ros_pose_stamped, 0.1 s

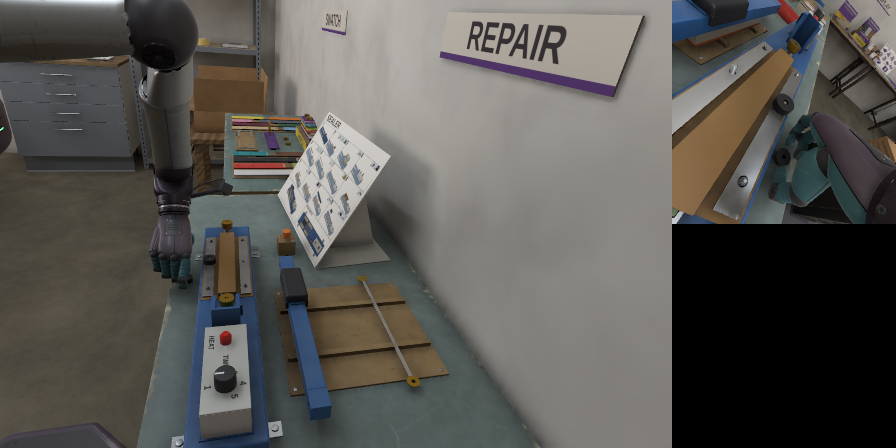R 397 109 5, 0 0 -100, 0 -100 0, 20, tips 16 23 107, 17 71 107, 6 43 72, -10 41 62, -22 40 56. Base. Camera 497 -621 511, 25 86 -45, 97 -24 8
pose: {position: {x: 0.3974, y: 0.1087, z: 0.0047}, orientation: {x: 1.000, y: -0.002, z: 0.001, w: 0.001}}
gripper: {position: 0.0197}
thumb: {thumb_x: 0.0165, thumb_y: 0.0226, thumb_z: 0.1068}
index: {index_x: 0.0169, index_y: 0.0715, index_z: 0.1074}
middle: {middle_x: 0.0063, middle_y: 0.0430, middle_z: 0.0721}
ring: {ring_x: -0.0098, ring_y: 0.0412, ring_z: 0.0624}
little: {little_x: -0.0218, little_y: 0.0401, little_z: 0.0556}
base: {forward: 0.0000, left: 0.0000, turn_left: 0.000}

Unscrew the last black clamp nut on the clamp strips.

pose: {position: {x: 0.3987, y: 0.1085, z: 0.0434}, orientation: {x: 1.000, y: -0.009, z: 0.001, w: 0.002}}
gripper: {position: 0.0199}
thumb: {thumb_x: 0.0165, thumb_y: 0.0228, thumb_z: 0.1068}
index: {index_x: 0.0170, index_y: 0.0715, index_z: 0.1073}
middle: {middle_x: 0.0063, middle_y: 0.0438, middle_z: 0.0736}
ring: {ring_x: -0.0098, ring_y: 0.0413, ring_z: 0.0640}
little: {little_x: -0.0218, little_y: 0.0398, little_z: 0.0571}
base: {forward: -0.0001, left: -0.0002, turn_left: 0.000}
